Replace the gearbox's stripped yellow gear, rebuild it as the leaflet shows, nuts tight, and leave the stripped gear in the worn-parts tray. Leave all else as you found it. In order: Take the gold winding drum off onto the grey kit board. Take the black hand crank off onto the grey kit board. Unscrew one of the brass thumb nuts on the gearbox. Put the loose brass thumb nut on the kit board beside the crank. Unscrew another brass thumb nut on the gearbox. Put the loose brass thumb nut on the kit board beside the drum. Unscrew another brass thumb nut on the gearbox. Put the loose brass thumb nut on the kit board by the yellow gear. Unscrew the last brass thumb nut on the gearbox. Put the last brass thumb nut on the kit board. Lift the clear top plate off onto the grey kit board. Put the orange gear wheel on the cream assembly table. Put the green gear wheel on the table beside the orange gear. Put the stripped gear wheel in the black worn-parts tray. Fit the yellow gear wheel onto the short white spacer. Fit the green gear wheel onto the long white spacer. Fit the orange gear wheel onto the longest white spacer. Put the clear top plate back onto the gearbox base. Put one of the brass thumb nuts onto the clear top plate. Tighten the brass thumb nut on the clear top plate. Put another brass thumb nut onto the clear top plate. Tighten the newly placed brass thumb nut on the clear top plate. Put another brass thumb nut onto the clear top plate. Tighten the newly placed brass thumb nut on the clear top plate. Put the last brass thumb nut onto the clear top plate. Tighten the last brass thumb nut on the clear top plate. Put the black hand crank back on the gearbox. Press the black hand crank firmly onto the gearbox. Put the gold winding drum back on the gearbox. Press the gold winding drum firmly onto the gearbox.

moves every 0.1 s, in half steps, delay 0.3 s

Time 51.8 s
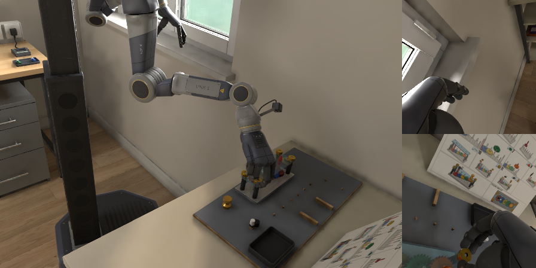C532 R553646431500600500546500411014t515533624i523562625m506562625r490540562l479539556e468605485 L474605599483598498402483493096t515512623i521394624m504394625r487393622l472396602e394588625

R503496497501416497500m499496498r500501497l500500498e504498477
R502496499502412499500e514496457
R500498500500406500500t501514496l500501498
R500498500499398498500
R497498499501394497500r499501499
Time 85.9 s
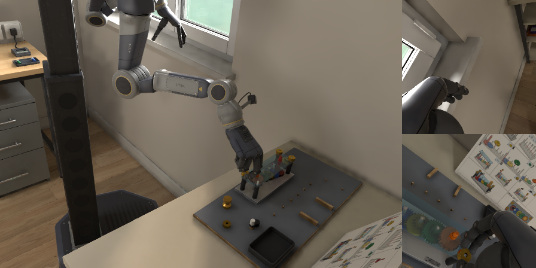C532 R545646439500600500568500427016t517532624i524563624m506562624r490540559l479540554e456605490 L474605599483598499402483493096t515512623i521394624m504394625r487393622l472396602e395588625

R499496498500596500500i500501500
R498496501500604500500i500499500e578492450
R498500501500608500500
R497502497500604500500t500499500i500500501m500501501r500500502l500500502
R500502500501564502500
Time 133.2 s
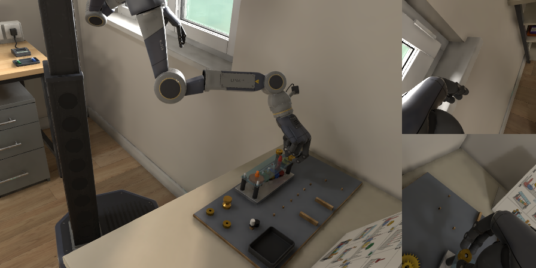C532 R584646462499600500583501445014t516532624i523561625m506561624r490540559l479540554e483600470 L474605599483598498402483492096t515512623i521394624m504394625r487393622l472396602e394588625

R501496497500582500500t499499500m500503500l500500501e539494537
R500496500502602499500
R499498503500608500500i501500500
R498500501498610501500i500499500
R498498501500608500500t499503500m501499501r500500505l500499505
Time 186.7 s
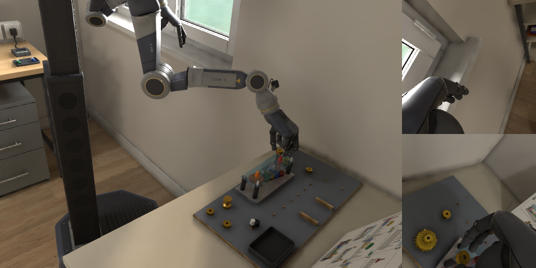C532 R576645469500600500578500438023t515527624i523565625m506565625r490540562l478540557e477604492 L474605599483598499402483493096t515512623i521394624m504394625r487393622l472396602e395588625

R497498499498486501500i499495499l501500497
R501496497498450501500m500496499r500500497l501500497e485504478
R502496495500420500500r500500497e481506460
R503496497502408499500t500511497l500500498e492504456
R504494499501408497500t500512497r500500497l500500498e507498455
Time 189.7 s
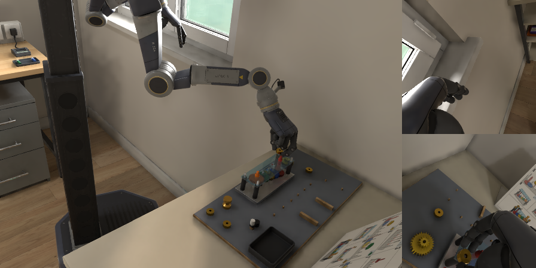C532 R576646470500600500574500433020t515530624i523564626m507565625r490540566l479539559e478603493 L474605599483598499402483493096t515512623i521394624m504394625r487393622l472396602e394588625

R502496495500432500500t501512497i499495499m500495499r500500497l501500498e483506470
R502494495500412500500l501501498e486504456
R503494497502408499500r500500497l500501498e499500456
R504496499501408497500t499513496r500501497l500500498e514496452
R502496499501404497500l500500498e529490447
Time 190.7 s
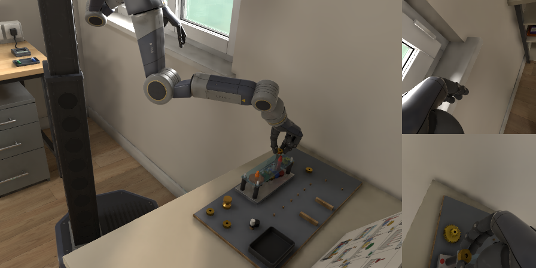C532 R576646470499600499581501559015t516532624i523561625m506561625r490541558l479541552e485600474 L474605599483598498402483493096t515512623i521394624m504394625r487393622l472396602e394588625

R498498501500538500500t500498500i499502500m500502500
R498496501500584500500t499497500i500503500m500503500r500500501
R498496501500602500500i500502500
R501494504500604500500e443522553
R501496504499600498500m500501500r500500502l501500502e462514554
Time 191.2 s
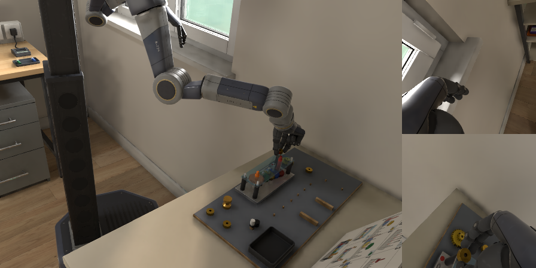C532 R576646469500600500582500557019t516529624i523564625m506563625r490541558l478540552e484601475 L474605599483598499402483492096t515512623i521394624m504394625r487393622l472396602e394588625

R500498500499594498500m500501500r500499503l501499504e478506551
R499500498500592500500e495500544
R499500498500594500500r500500502e512496545
R497502499498586501500t499502500i501497500m500496500r500500505l500500504
R497502503498550501500t500505499i500499500m500499500l500500503
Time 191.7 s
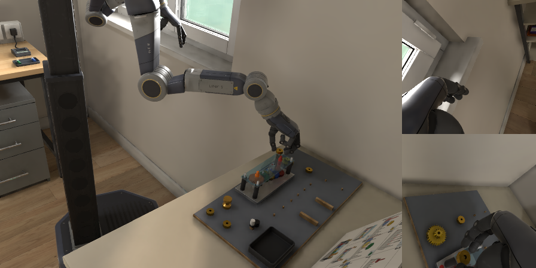C532 R576645470500600501595500468023t516528624i523565625m506565625r491540561l479539556e475604489 L474605599483598499402483493096t515512623i521394624m504394625r487393622l472396602e394588625

R496504501t500510498i500497499m500497499r499500501l500500501
Rt501515496i499495498m500495498r500500497l501500497
R497500499500488500500r500500497
R501498497500454500500i499495499r500500497
R503496497500422500500r500500497l500500498e481506466
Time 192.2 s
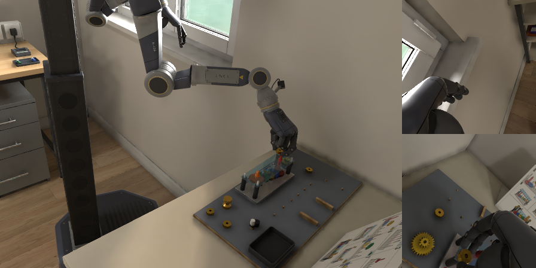C532 R576646470500600500574500433016t515532624i523562624m506562624r490540564l479539558e478603493 L474605599483598498402483493096t515512623i521394624m504394625r487393622l472396602e394588625

R503496497500410500500l500500498e490504455
R503496497499408498500i500496499r500500497l500500498e505500456
R504496499501406497500r500501497l500501498e520494450
R502496499502400499500t500513496l500501498
R499496498502396499500e557478445
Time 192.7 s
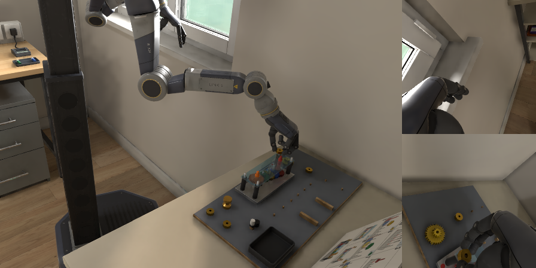C532 R576646470499600500600501494015t516532624i523561625m506561624r490540559l479539554e475604485 L474605599483599499402483493096t515512623i521394624m504394625r487393622l472396602e394588625

R500498500501392497500r499501499l500501499
R499498498501408497500t500508498i500498499m500498499r500501499
R498500501502450499500t500501500i500499500m500499500r500500501l500500501
R499500503502502499500t500498500i500501500m500501500r500499501l500499501
R498498501500558500500t499497500i500502500m500503500
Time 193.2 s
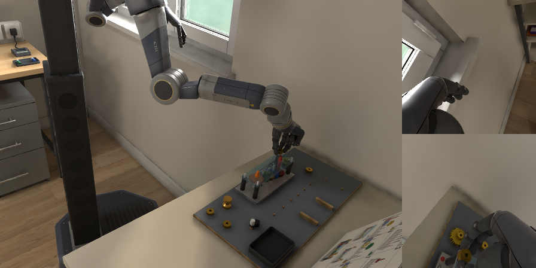C532 R576646470500600500565500576015t516532624i524562625m506561624r490541557l478541552e489598471 L474605599483598499402483493096t515512623i521394624m504394625r487393622l472396602e394588625

R498496501500594500500
R499496503500604500500
R501496502500604500500e450518556
R502496499499600498500r500500501l501500501e470510558
R502496499499596498500e487504552
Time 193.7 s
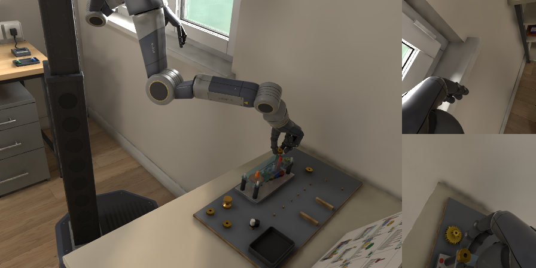C532 R576646470499600500595501532021t516528624i524564625m506564624r490540558l478540553e479603478 L474605599483598499402483492096t515512623i521394624m504394625r487393622l472396602e394588625

R500500500500594500500e503500548
R496504501498594501500e516494543
R494504502498570501500
R496500501497532499500r500500501l500500501
R497500499i500501500m500501500r500500503l500500502
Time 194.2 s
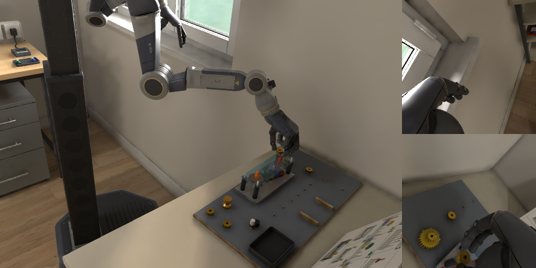C532 R576646470500600501583500444021t516528624i524564625m506564624r490540559l479540554e476604492 L474605599483598499402483493096t515512623i521394624m504394625r487393622l472396602e395588625

Rt500499500m500502501r500500504l500500503
Rt499500500i500501501m500501501r500500504l500499504
Rt499501500m500501501r500500504l500499504
Rt500506499i499498500m500498499r500500502l500500502
Rt500503500i500496500m500496500r500500502l501500501
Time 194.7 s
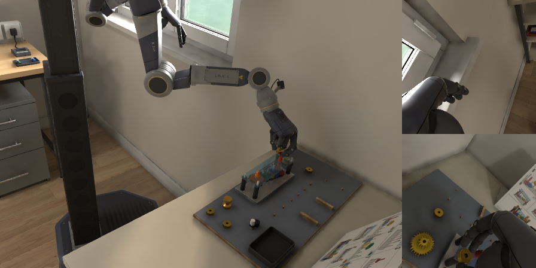C532 R576646470501600499574499433023t516528624i524565625m506566625r490540563l478540557e477603493 L474605599483598499402483493096t515512623i521394624m504394625r487393622l472396602e394588625

R498498501503498501500t500503499i500497499m500498499
R499498498502474499500t501507498i500496499m500497499r500500498l500500498
R501496496500436500500t501512497i499495498m500495498l500500497e481506473
R501494496500412500500t501512497r500500497l501500497e484506457
R501496496499408498500t500512497i499496499r500500497l501501497e497502456
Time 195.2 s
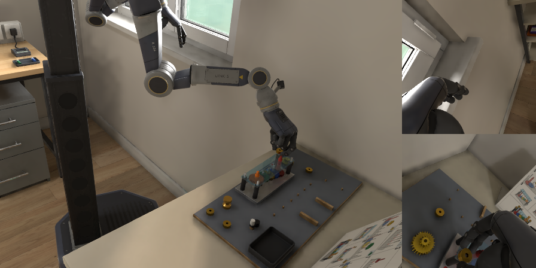C532 R576646470500600500580500439017t515531624i524562625m506563624r490540565l479539559e477604493 L474605599483598498402483493096t515512623i521394624m504394625r487393622l472396602e394588625

R503496497501408497500t498512496i499496499r500500497e513496453
R501496497502404499500r500500497l500500498e529490447
R501496496500400500500m500496499r500500497l500500498
R501496496501394497500l500500498
R499498496501394497500t498510497m500496499r500500498
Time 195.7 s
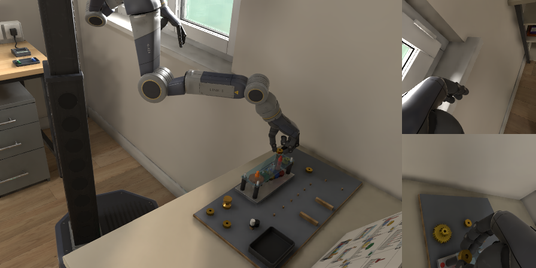C532 R576646470499600500598501521014t517532624i523560625m506562624r490540560l479540554e477603480 L474605599483599498402483493096t515512623i521394624m504394625r487393622l472396602e394588625

R499498498502430499500t499504499i500499500m500499499r500501500
R500500500502476499500t500499500i500501500m500501500r500500501l500500501
R499498498500532500500t500498500i500502500m500502500
R499496498500582500500i500502500m500502500
R500496500500602500500
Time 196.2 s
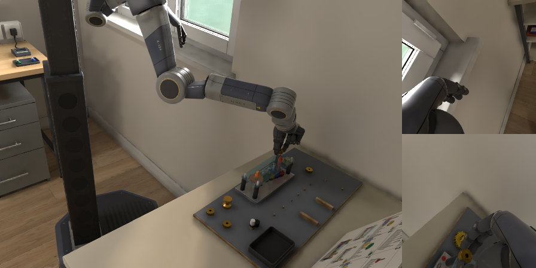C532 R576646470500600500560500580016t518531624i523561625m506562624r491540559l479540553e491597471 L474605599483598499402483493096t515512623i521394624m504394625r487393622l472396602e394588625

R499496503500604500500m500501500
R501496502499600498500e458514554
R502496499499598498500e480508556
R502500499500596500500e495502551
R498502501498594501500e511496547
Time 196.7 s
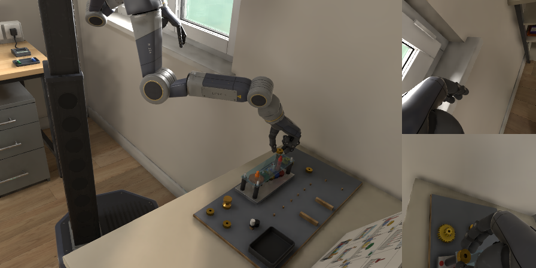C532 R576645470500600500600500504020t517529624i523563625m506564624r491540559l479540554e476604483 L474605599483598499402483493096t515512623i521394624m504394625r487393622l472396602e394588625

R494506502498586501500
R496504501497552499500
hold
R498498501500502500500
hold
